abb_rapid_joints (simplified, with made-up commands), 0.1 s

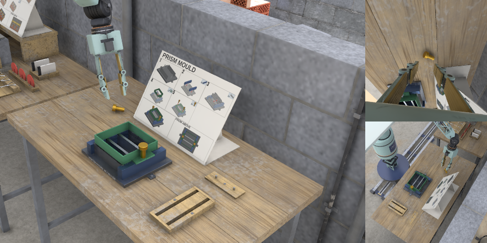R joints -4 46 91 -24 50 132, 858 -47 100, -6 -32 -95, 94 -34 6, 56. Torso joints 138. Base. Camera -119 -1275 912, 64 56 -52, 68 -73 5
MoveAbsJ [-4.2,46.0,91.5,-24.4,50.0,131.6], v10, fine, tool0;
g_MoveTo 56.3;
Set_torso [138.0];
Set_base [0.0,0.0,0.0];

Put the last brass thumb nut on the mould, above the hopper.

MoveAbsJ [-9.1,45.9,96.5,-42.6,48.4,138.1], v800, fine, tool0;
